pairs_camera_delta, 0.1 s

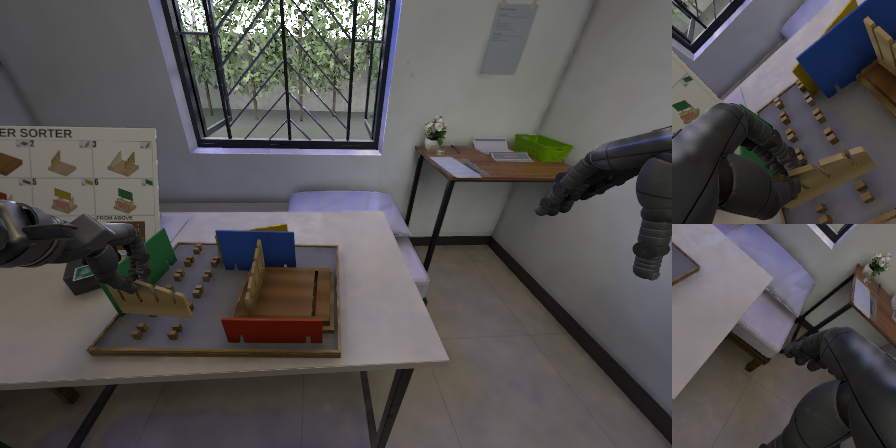R 289 9 292, -3 84 54, -12 -54 83, 96, tips 15 -12 123, 21 106 124, 4 106 125, -13 107 122, -28 104 102. L -319 91 405, -4 81 59, 0 59 -81, 1, tips 15 -37 124, 24 -53 126, 6 -54 125, -10 -42 56, -22 -41 51. Base. Camera 433, 3 -84 -54

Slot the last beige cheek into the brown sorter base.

R: position x=+0 y=+0 z=+0 rotation rx=+0.0 ry=+0.0 rz=+0.0 | L: position x=+7 y=-16 z=-8 rotation rx=-1.2 ry=+3.5 rz=+2.5 grip=-1 thumb thumb_x=+1 thumb_y=-15 thumb_z=-5 index index_x=-3 index_y=+9 index_z=-4 middle middle_x=+0 middle_y=+7 middle_z=-3 ring ring_x=+0 ring_y=-2 ring_z=-1 little little_x=+0 little_y=+0 little_z=+0
